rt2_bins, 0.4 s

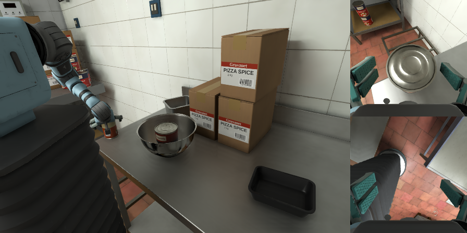R 252 -289 374, 0 0 -100, 0 -100 0, 120. L -49 481 78, -44 65 -62, 83 56 0, 119. Camera 545 -289 521, -25 86 -44, 97 23 -9

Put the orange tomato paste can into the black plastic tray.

0 128 128 128 128 128 128 0 127 129 127 129 129 129 124
